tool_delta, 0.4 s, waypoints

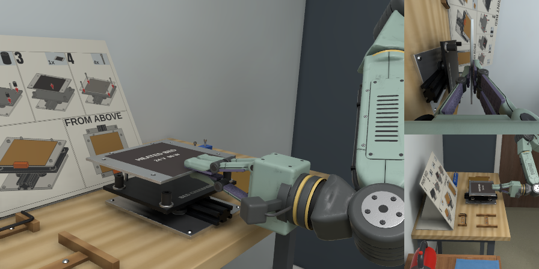R 8 168 542, -79 -3 61, 2 -100 -2, 4. Base. Camera 259, 1 21 98, 100 -5 0

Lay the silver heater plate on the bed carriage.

R468494501500499500496 B500500500
